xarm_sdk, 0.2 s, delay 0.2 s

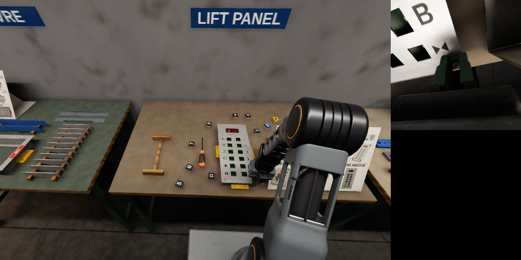R 410 -88 53, 0 1 -100, -11 -99 -1, 15. Base. Camera 21 170 758, 70 3 -72, 4 -100 0
arm.set_servo_cartesian([410.0, -88.0, 53.1, -179.7, 0.0, -6.0])
arm.set_gripper_position(134)
base.move(0.0, 0.0, 0.0)

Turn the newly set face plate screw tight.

arm.set_servo_cartesian([409.8, -87.8, 52.8, -180.0, -0.1, 9.5])
arm.set_gripper_position(0)
base.move(0.1, 0.0, 0.0)
